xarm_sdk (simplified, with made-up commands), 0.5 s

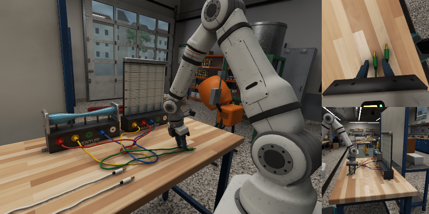R 431 -204 865, -14 -29 -95, -90 43 0, 38. Camera 93 450 1237, 57 -78 -25, -80 -60 6
arm.set_servo_cartesian([431.4, -204.2, 864.6, -179.9, -18.9, -115.8])
arm.set_gripper_position(294)

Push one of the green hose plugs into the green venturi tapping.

arm.set_servo_cartesian([430.3, -206.7, 862.5, -179.8, -19.2, -115.7])
arm.set_gripper_position(2)
